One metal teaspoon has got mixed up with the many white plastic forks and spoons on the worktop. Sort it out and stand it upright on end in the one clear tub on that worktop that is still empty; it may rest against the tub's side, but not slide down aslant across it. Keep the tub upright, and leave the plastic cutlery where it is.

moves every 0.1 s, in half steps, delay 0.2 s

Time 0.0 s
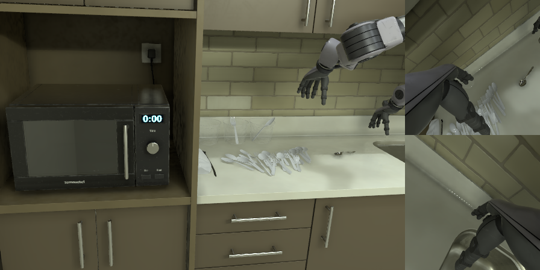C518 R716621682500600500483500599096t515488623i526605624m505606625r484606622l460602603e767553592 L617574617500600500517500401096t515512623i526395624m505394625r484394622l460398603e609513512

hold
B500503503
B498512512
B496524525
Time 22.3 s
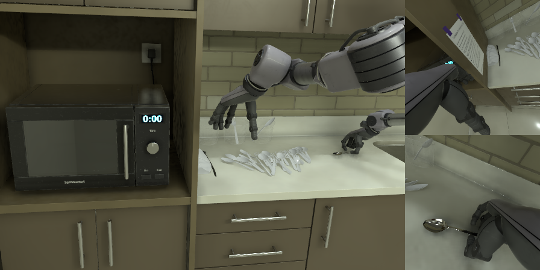C518 R672641653473596491476502597012t516527608i523566610m505544574r489540566l473538559e721567563 L529573501500600500564500423096t515512623i526395624m505394625r484394622l460398603e575513406

R510502505
R504500502
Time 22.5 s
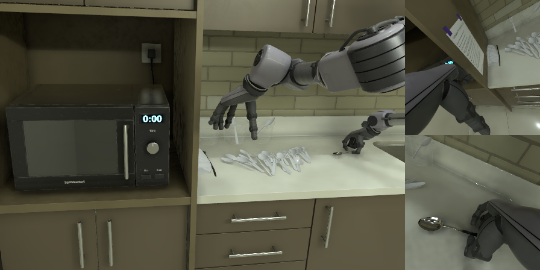C518 R674642654473596492476502597012t516527608i523566610m505544574r489540566l473538559e722567563 L529574501500600500564500423096t515512623i526395624m505394625r484394622l460398603e575513406

hold
hold
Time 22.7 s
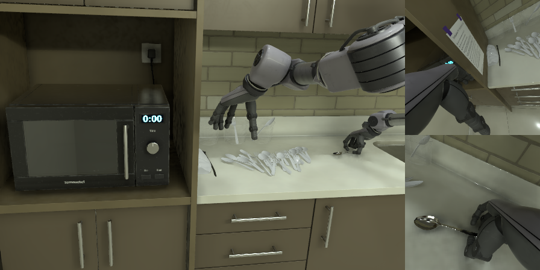C518 R675642654474596492476501597012t516527608i523566610m505544574r489540566l473538559e722566564 L529573501500600500564500423096t515512623i526395624m505394625r484394622l460398603e575513406

hold
hold
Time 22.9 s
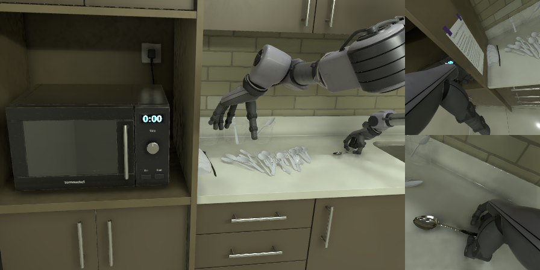C518 R675642654474596492476501597012t516527608i523566610m505544574r489540566l473538559e722566564 L529574501500600500564500423096t515512623i526395624m505394625r484394622l460398603e575513406

hold
R500502502
R500504502
R500504500
R500504498
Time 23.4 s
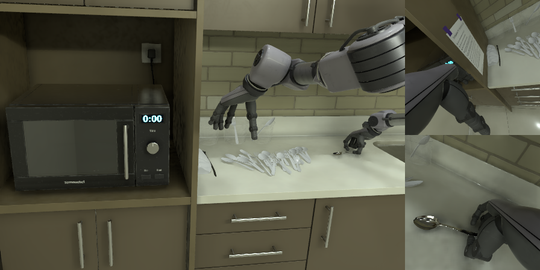C518 R675642654474596492476501597012t516527608i523566610m505544574r489540566l473538559e722566564 L529574501500600500564500423096t515512623i526395624m505394625r484394622l460398603e575513406

hold
hold
Rt500502501i500496500
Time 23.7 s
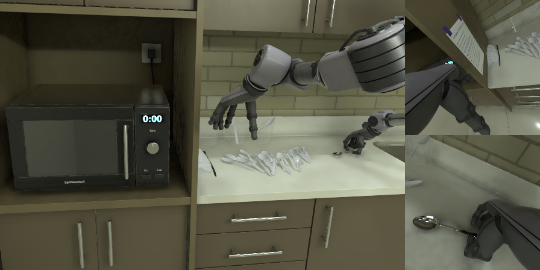C518 R675642655474596492476501597012t516528608i523566610m505544574r489540566l473538559e722566564 L529574501500600500564500423096t515512623i526395624m505394625r484394622l460398603e575513406

Rt500504501i500495500
Ri500495500
Ri500495500
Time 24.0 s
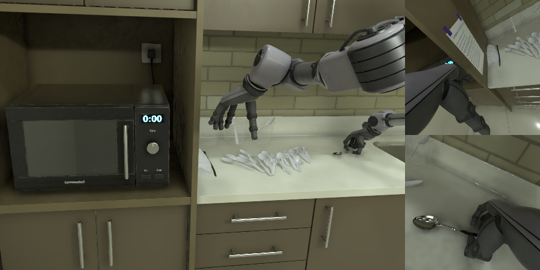C518 R675642655474596492476501597011t516528608i522564610m505544574r489540566l473538559e722566564 L529574501500600500564500423096t515512623i526395624m505394625r484394622l460398603e575513406

Rt499502500i499495500
Rt499502500i499495500
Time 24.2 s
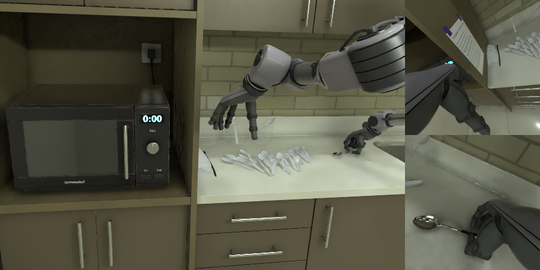C518 R675642655474596492476501597007t516530608i522561610m505544574r489540566l473538559e722566564 L529574501500600500564500423096t515512623i526395624m505394625r484394622l460398603e575513406

Rt499503500i499495500
Rt500503501i500495500
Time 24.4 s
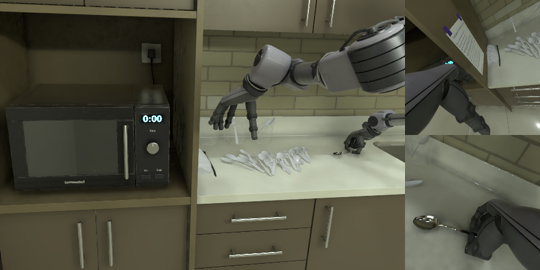C518 R675642655474596492476501597004t516531608i522557610m505544574r489540566l473538559e722566564 L529574501500600500564500423096t515512623i526395624m505394625r484394622l460398603e575513406

Rt500504501i500495500
Rt500504500
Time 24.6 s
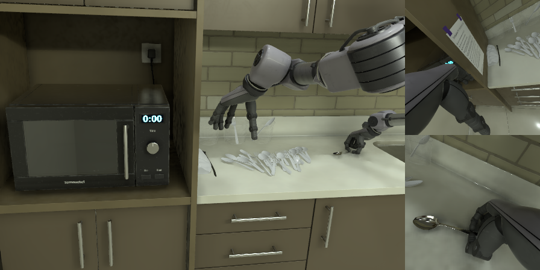C518 R675642655474596492476501597001t516533608i521554610m505544574r489540566l473538559e722566564 L529574501500600500564500423096t515512623i526395624m505394625r484394622l460398603e575513406

Rt500501500i500498499
R500502498t500503498i500496497m500500499r500500498l500500499
Rm500500497r500500497l500500498
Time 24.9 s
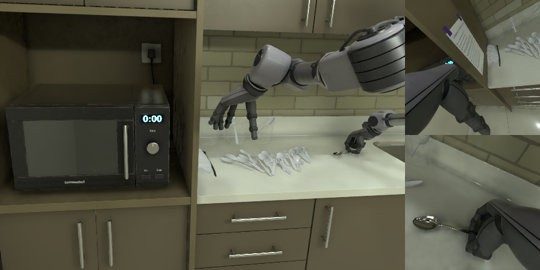C518 R675642655474596493476501597000t516534609i521552611m505544574r489540566l473538559e722566564 L529574501500600500564500423096t515512623i526395624m505394625r484394622l460398603e575513406

Rt501505498i500495497r500500497l500500497
Rm500500497r500500497
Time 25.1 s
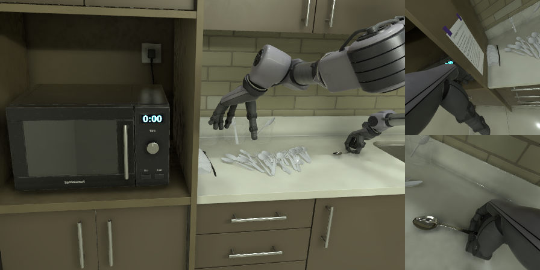C518 R675642655474596492476501597000t516534608i521551610m505544574r489540566l473538559e722566564 L529574501500600500564500423096t515512623i526395624m505394625r484394622l460398603e575513406

Rt501504499i500496498m500500497r500500497l500500498
Rm500500497l500500498
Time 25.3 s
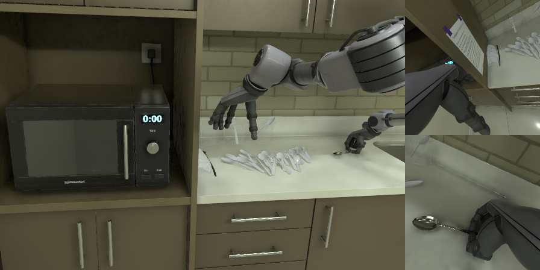C518 R675642655474596492476501597000t515534608i521551610m505544571r489540563l473538557e722566564 L529574501500600500564500423096t515512623i526395624m505394625r484394622l460398603e575513406

R500496500m500500497r500501498l500501498
R500490500t501505498i500495497m500500497r500501498
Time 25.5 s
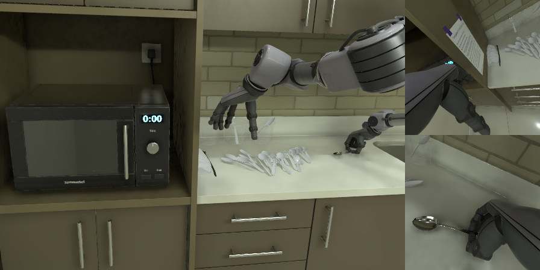C518 R675642655474596492476501597000t515534608i521551610m505544570r489540562l473538556e722566564 L529573501500600500564500423096t515512623i526395624m505394625r484394622l460398603e575513406

R500476500t501504499i500496498l500501499
R502462500t501504498r500501499
